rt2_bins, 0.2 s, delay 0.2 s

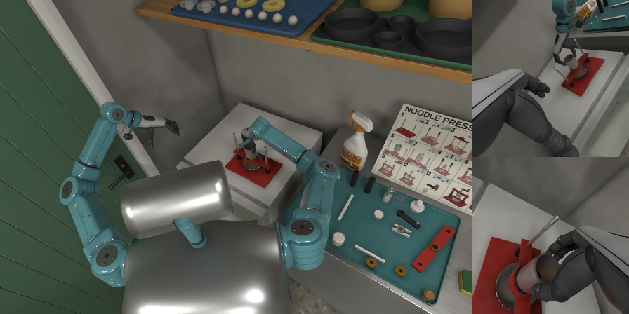R 617 -130 89, 0 0 -100, 94 34 0, 47, tips 15 15 124, 24 77 125, 7 77 125. L 552 198 271, 0 0 -100, -50 86 0, 96, tips 15 12 123, 21 -106 124, 4 -106 125. Base. Camera -199 -162 986, 65 8 -76, -5 -99 -15

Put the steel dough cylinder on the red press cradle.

0 128 128 125 128 128 128 170 128 128 128 128 128 128 128 128 128 128 128 128 128 128 128 0 128 128 128 128 128 128 128 128 128 128 128 128
